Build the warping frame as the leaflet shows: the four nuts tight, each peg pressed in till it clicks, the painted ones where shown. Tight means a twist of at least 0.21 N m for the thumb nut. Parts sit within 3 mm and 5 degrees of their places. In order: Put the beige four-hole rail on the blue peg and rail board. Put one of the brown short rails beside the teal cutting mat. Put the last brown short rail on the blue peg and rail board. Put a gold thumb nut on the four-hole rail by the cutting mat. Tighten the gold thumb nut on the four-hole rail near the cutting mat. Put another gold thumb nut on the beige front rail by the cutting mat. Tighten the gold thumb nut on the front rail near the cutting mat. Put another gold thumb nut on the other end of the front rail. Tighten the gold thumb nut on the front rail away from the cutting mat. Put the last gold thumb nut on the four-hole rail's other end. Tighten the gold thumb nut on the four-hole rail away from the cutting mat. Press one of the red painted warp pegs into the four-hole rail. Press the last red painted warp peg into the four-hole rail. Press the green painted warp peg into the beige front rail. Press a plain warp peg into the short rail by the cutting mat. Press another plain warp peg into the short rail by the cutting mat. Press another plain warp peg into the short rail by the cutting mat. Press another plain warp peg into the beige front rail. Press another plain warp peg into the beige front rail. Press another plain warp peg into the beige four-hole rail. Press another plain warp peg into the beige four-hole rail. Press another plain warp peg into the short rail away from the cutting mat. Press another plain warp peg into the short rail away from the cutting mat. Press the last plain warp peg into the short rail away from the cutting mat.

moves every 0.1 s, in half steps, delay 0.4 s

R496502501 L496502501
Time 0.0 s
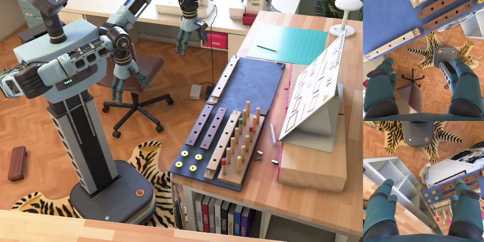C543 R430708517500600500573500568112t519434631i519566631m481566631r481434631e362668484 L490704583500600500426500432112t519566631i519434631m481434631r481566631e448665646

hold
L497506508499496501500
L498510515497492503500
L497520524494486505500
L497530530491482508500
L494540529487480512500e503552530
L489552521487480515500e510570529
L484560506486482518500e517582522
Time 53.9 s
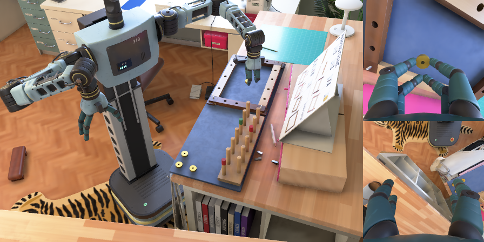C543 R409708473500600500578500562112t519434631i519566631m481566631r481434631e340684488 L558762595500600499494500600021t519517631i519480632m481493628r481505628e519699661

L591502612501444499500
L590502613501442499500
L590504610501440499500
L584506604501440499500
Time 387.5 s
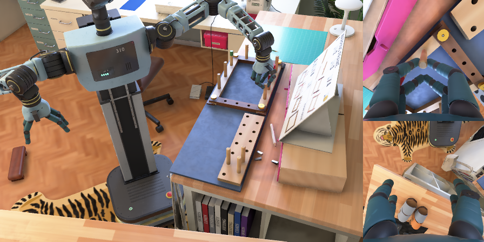C543 R363708469500600500594500535112t519434631i519566631m481566631r481434631e302685504 L565755575507600502408507462008t518511629i519487631m481496627r481505627e516684631

hold
L501512501t500485493i500526487m500519489r500481489
L501504501t499500500i500501500m500500499r500501500
L501500501t500503500i500498500m500498500r500502500
L500494503t500504501i500497500m500496500r500504500
L500476503t500507501i500495499m500491501r500507501
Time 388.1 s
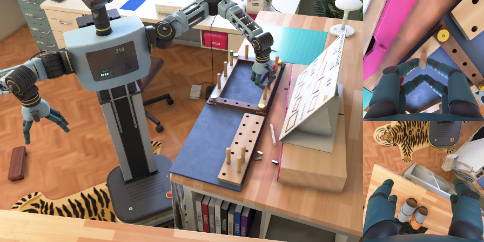C543 R363708469500600500594500535112t519434631i519566631m481566631r481434631e302685504 L565756574508600501408507462008t519511629i519487631m481496627r481505627e515684632

L496458498t500508501i500495499m500489502r500509502e495500507
L483456472t500505501i500496500m500490503r500509503
L472464439i500498500m500493502r500507502
L460478409500500503500
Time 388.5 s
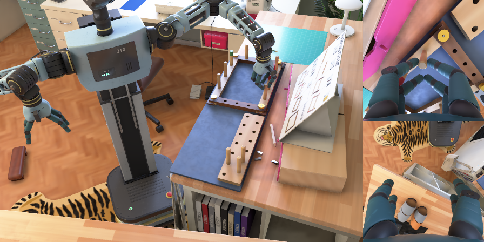C543 R364708469500600500594500535112t519434631i519566631m481566631r481434631e302685504 L566755574506600502408507462015t518515630i519483631m481492628r481509628e516684631

L454488387m500497500
L452494379m500498500r500502500
L449496376499500501500
L446500376497500503500
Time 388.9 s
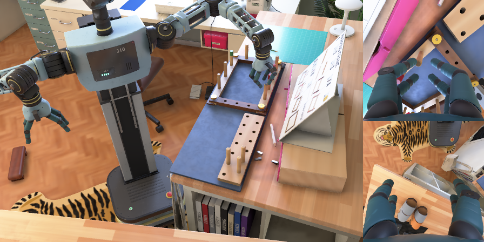C543 R363708469500600500594500535112t519434631i519566631m481566631r481434631e302685504 L564749571507600502408507462026t518521631i519479631m481482630r481518630e516684631

L446500376i500501500r500499500
R497502503 L445502374497500503500t500496499i500507499m500506499r500494499
L446502373t500499500i500501500m500500501r500499500
L445502374497500503500r500501501
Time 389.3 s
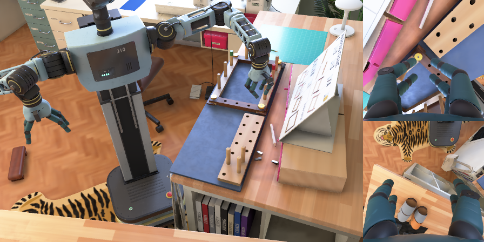C543 R364708469500600500594500535112t519434631i519566631m481566631r481434631e302685504 L556747549505600502408506462026t518521631i519479631m481480631r481520631e523691621

L445502374i500497501r500503501e502546374
L445500374499500501500e492534372
L445500374499500501500i500499500
L446500376499500501500
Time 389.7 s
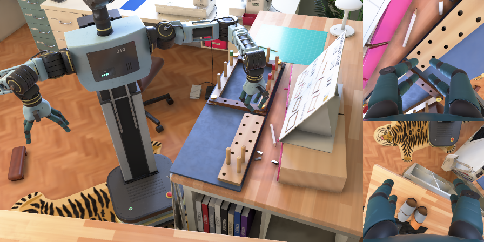C543 R364708469500600500594500535112t519434631i519566631m481566631r481434631e302685504 L548747529503600501408504462021t518519630i519482631m481481631r481518630e528702605

L449500379
L453500389497500500500
L459500405497502500500
L468502429
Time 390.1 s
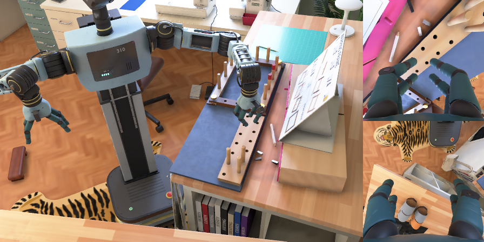C543 R364708469500600500594500535112t519434631i519566631m481566631r481434631e302685504 L539747508501600501408502461024t518520631i519480631m481480631r481520631e528709584

L478502452
L487502474497500500500
hold
hold
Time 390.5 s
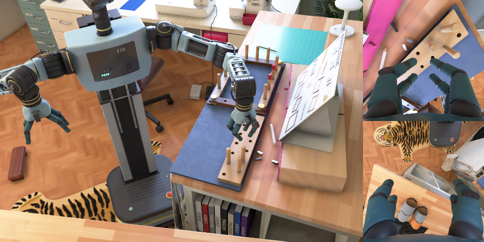C543 R363708469500600500594500535112t519434631i519566631m481566631r481434631e302685504 L533747492500600501408501461024t518520631i519480631m481480631r481520631e522711566

hold
hold
hold
hold
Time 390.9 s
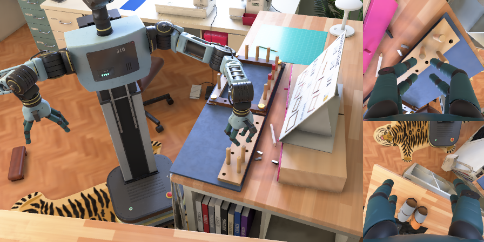C543 R363708469500600500594500535112t519434631i519566631m481566631r481434631e302685504 L530747485500600500408500462024t518520631i519480631m481480631r481520631e519710560

L503502503
hold
hold
hold
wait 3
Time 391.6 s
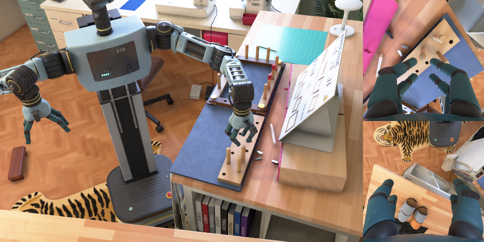C543 R363708469500600500594500535112t519434631i519566631m481566631r481434631e302685504 L530747485500600500408500462024t518520631i519480631m481480631r481520631e519710560

hold
L500512503
L501524504
L501534504
L501538504
L498536504
L498530504t500496500i500504500m500506500r500495500
L499522501
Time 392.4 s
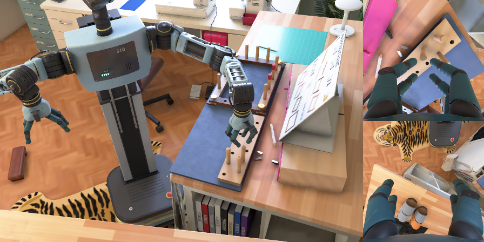C543 R363708469500600500594500535112t519434631i519566631m481566631r481434631e302685504 L531749485500600500408500462024t518520631i519480631m481480631r481520631e519711560

Lt500496500i500504500m500506500r500495500
L499508501t500496500i500504500m500506500r500495500
Lt500496500i500504500r500495500
L500498503t500496500i500504500
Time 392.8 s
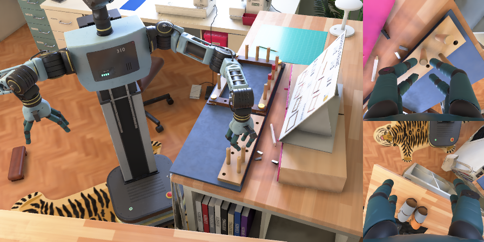C543 R363708469500600500594500535112t519434631i519566631m481566631r481434631e302685504 L531754486500600500408500462021t518518631i519481631m481482632r481518631e519713561

L500490503t500495498i500509497m500510496r500491497
L500474503t500484492i500526486m500525485r500476486
L501460510t500476486i500537475m500534475r500466476
L506458546t500480489i500533480m500526482r500474482
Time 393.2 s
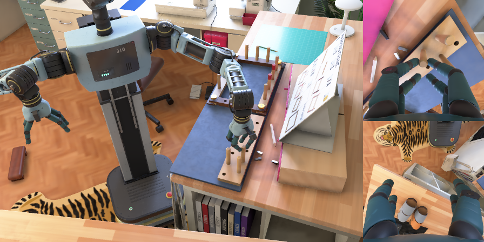C543 R363708469500600500594500535112t519434631i519566631m481566631r481434631e302685504 L530756485500600500408500462013t518514631i519485631m481488632r481512631e519713561

L514466587501500499500t500480489
L523480623t500480489i500533479m500526482r500474482
L526490641501500499500t500479489i500534479m500527482r500473482
L529496647
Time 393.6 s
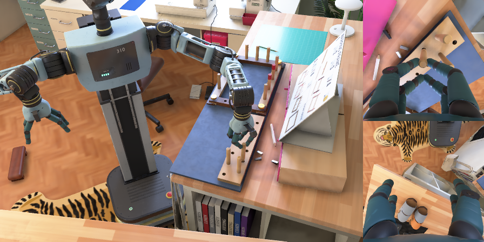C543 R363708469500600500594500535112t519434631i519566631m481566631r481434631e302685504 L531751486500600500408500462009t518512630i519487631m481496628r481506628e519712561

L527498648i500535478m500527481r500472481
L527500648504500499500
L526500650
L526500650i500534479m500527481r500473482
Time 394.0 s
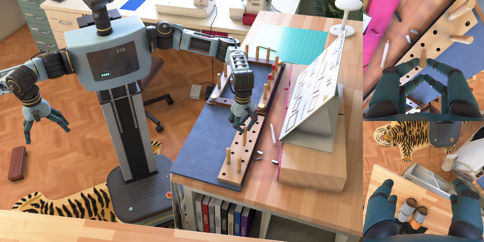C543 R363708469500600500594500535112t519434631i519566631m481566631r481434631e302685504 L534748504502600499408501462009t518511630i519487631m481496628r481506628e526711577

L526500650503500500500
L526502650501500499500
L526502647e441414619
L522502637t500480490i500533479m500526482r500474482
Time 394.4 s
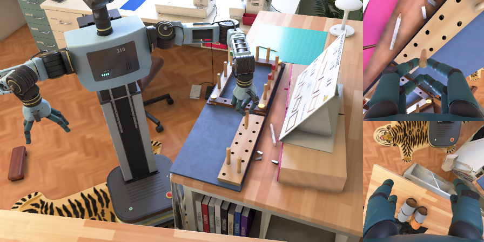C543 R364708469500600500594500535112t519434631i519566631m481566631r481434631e302685504 L539747528503600500408503462009t518511630i519487631m481496628r481506628e528704601

L520500620503498500500
L514500593
L510502567
L505502538
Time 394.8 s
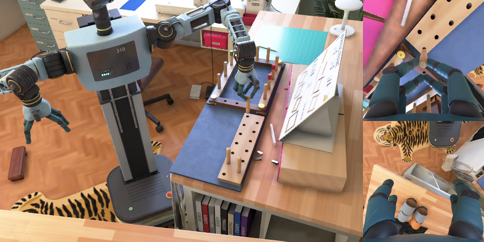C543 R363708469500600500594500535112t519434631i519566631m481566631r481434631e302685504 L543747551504600500408504462009t518511630i519487631m481496628r481506628e522689622

L502502520500500500500
hold
hold
hold
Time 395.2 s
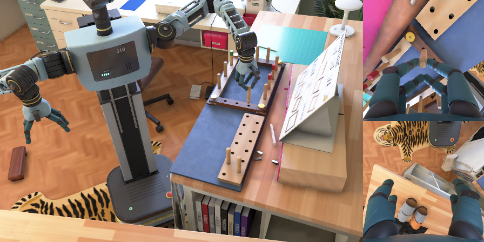C543 R363708469500600500594500535112t519434631i519566631m481566631r481434631e302685504 L546747565504600501408504461009t518511630i519487631m481496628r481506628e514681633

hold
hold
hold
L497502500
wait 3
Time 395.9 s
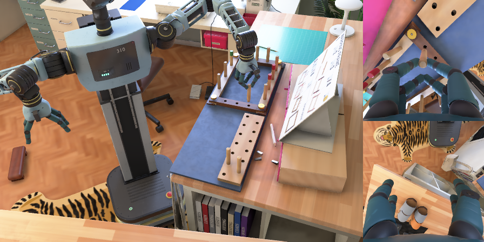C543 R364708469500600500594500535112t519434631i519566631m481566631r481434631e302685504 L546747567504600501408504461009t518511630i519487631m481496628r481506628e512680635

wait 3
L499502501
L500506497
L500510494
L500512492
L500512494
L500514497
L499514499
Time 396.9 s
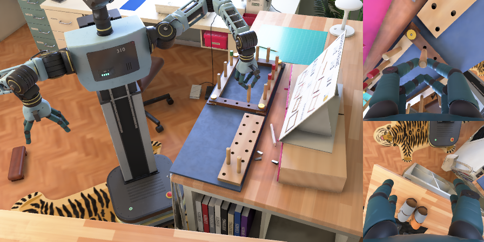C543 R363708469500600500594500535112t519434631i519566631m481566631r481434631e302685504 L546748566504600501408504462009t518511630i519487631m481496628r481506628e512680634

L499514501t501481490i499534478
L499514501
L499514501
L499514501
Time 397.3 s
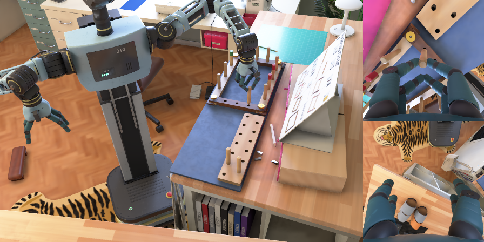C543 R364708469500600500594500535112t519434631i519566631m481566631r481434631e302685504 L546750565504600501408504462009t518511630i519487631m481496628r481506628e514681633

L499514501
L499512501
Lt500480490i500535477m500527481r500473481
hold
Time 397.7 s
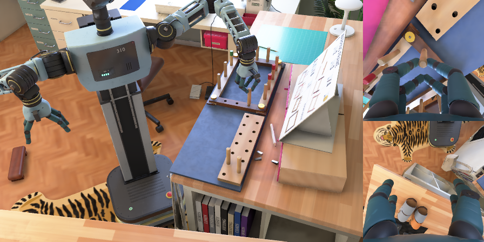C543 R364708469500600500594500535112t519434631i519566631m481566631r481434631e302685504 L546752565504600501408504462009t519512630i519487631m481496628r481506628e514681633

hold
L499514501
L499524501
L499530501
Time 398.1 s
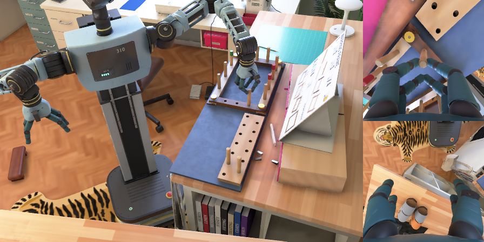C543 R363708469500600500594500535112t519434631i519566631m481566631r481434631e302685504 L546753565504600501408504461009t519512630i519487630m481496628r481506628e514681632

L500530503
L500528503
hold
Lt500478488i500534478m500528480r500472480
hold
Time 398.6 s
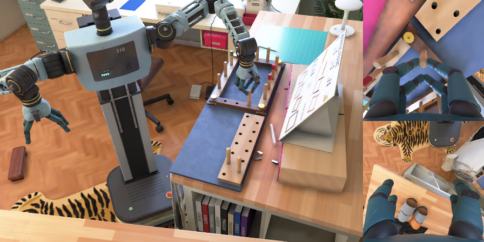C543 R363708469500600500594500535112t519434631i519566631m481566631r481434631e302685504 L546754565504600501408504461009t519512630i519487630m481496628r481506628e514682632

Lt500477488i500536477m500529479r500471479
Lt500476487i500538475m500531477r500469477
L503516503t500481490i500531482m500525483r500475483
L503510503t500493497i500512495m500509495r500491495
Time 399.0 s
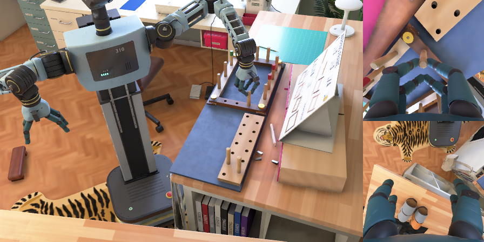C543 R363708469500600500594500535112t519434631i519566631m481566631r481434631e302685504 L546755565505600500408505461008t519511629i519487630m481496628r481506628e515682632

L503502503t500501500i500499500m500499500r500501500
L501498501t500503500i500497500m500497500r500503500
L501490501503500500500t500505500i500496500m500495500r500504500
L500474503t500508501i500494500m500488501r500510501
L496458498t500509502m500488502r500510502
L486450475t500504502i500498501m500490502r500509502
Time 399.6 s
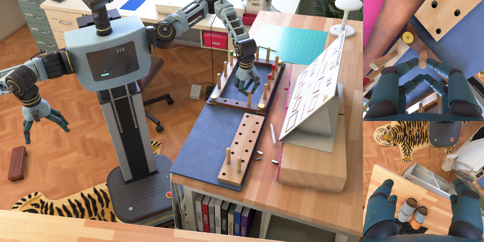C543 R363708469500600500594500535112t519434631i519566631m481566631r481434631e302685504 L546756565505600500408504461011t519512629i519485631m481495629r481507629e515682632

L476454444500500503500
L466466412i500501500
L458478389m500498500
L453488377r500501500
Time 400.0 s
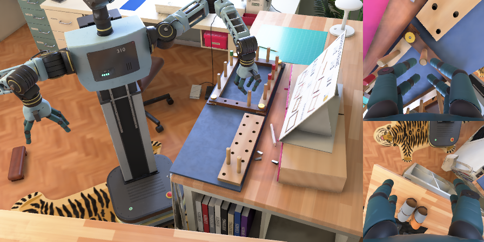C543 R364708469500600500594500535112t519434631i519566631m481566631r481434631e302685504 L546751564505600501408505461026t519521631i519479631m481484630r481516630e514681632

L449494373499500501500m500499500
L448498374
L448500374
L448502374499500501500e518582362
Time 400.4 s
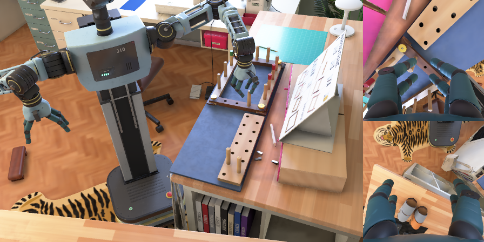C543 R363708469500600500594500535112t519434631i519566631m481566631r481434631e302685504 L542745553503600502408504462025t519521631i519479631m481480631r481520631e520686625

L448502372e505566360
L448502372499500501500
L448502372
L448502372497500500500e474514361
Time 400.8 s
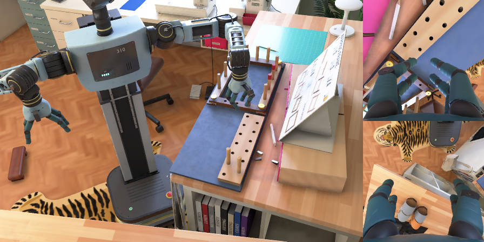C543 R364708469500600500594500535112t519434631i519566631m481566631r481434631e302685504 L533744530502600502408503462025t519521631i519480631m481480631r481520631e528700607

L449504373e466498368
L452506382
L457508393
L467512416497502500500
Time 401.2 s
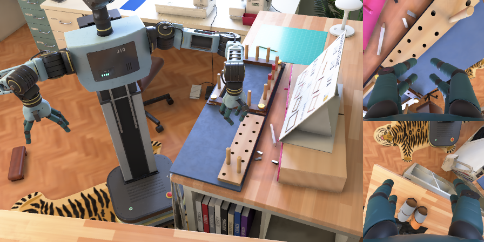C543 R364708469500600500594500535112t519434631i519566631m481566631r481434631e302685504 L526745509501600502408501461025t519521631i519480631m481480631r481520631e528710585

L476514441
L487512468
L495508486
L499504496497500500500
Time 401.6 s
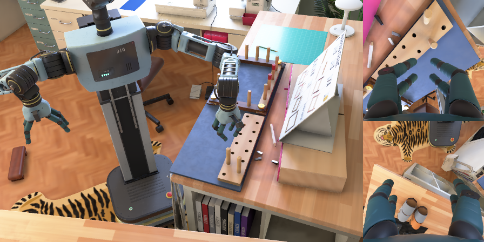C543 R363708469500600500594500535112t519434631i519566631m481566631r481434631e302685504 L519745492500600502408501461025t519521631i519480631m481480631r481520631e522711565

hold
hold
L500502503
hold
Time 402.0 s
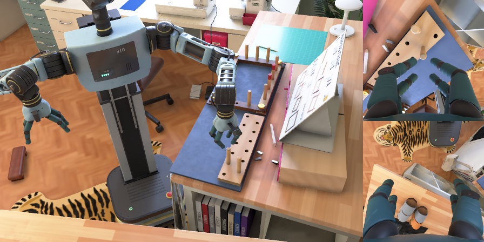C543 R363708469500600500594500535112t519434631i519566631m481566631r481434631e302685504 L516747484500600501408501462025t519521631i519480631m481480631r481520631e518711558

hold
L501502504
hold
L501502504
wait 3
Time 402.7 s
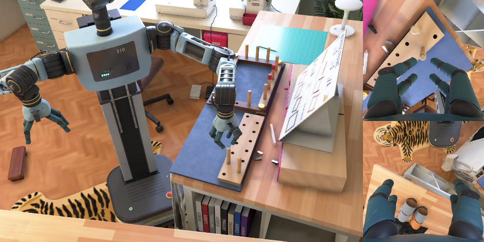C543 R363708469500600500594500535112t519434631i519566631m481566631r481434631e302685504 L516747483500600500408500462025t519521631i519480631m481480631r481520631e518711558

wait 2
L500512503
L500522503
L500534503
L500538503
L500536503497500500500
L500530503t500495500i500504500m500505500r500495500
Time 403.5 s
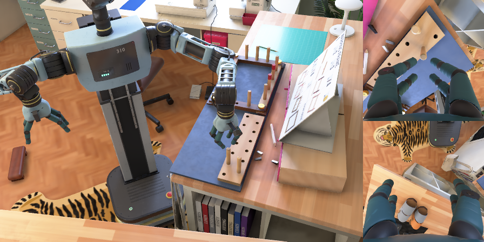C543 R363708469500600500594500535112t519434631i519566631m481566631r481434631e302685504 L516747484500600500408500462025t519521631i519480631m481480631r481520631e518711559

L500520503m500509500
L500512503t500494500i500504500m500504500
Lt500494500i500504500m500504500r500495500
Li500504500m500504500r500495500
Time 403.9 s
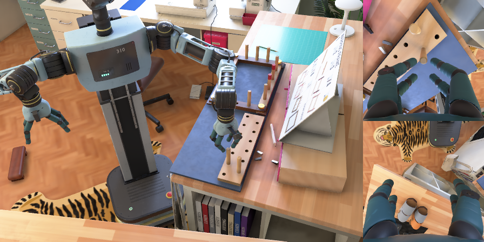C543 R363708469500600500594500535112t519434631i519566631m481566631r481434631e302685504 L516752484500600500408500462025t519521631i519480631m481480631r481520631e518713559

L500498503t500499500i500502500
L500490503t500489495i500518493m500516493r500484493
L500476503t499478488i500532481m500529482r500471482
L501462507t499476486i500534478m500529480r500471480
